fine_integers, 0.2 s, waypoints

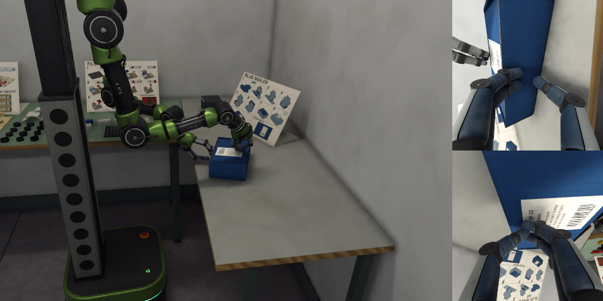R 589 -145 900, 16 43 -89, -95 33 -1, 0, tips 0 -5 143, 12 0 145, -12 2 145. L 456 -86 848, 80 -34 -50, -46 19 -87, 18, tips 0 18 145, 12 -17 147, -12 -17 147. Base. Camera 145 -1480 1613, 24 85 -46, 97 -25 4
58926,-14531,89976,-15814,22149,3765,0,0,-452,14340,1152,17,14455,-1151,208,14521,45570,-8586,84781,-12860,19376,-11184,1766,0,1772,14511,1152,-1713,14692,-1151,-1694,14689,0,0,0

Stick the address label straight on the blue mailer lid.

57190,-13736,89605,-15815,22172,3809,0,0,-609,14369,1152,250,14553,-1151,363,14583,45561,-8597,84786,-12858,19376,-11184,1781,0,1725,14534,1152,-1753,14706,-1151,-1697,14695,-3,3,1
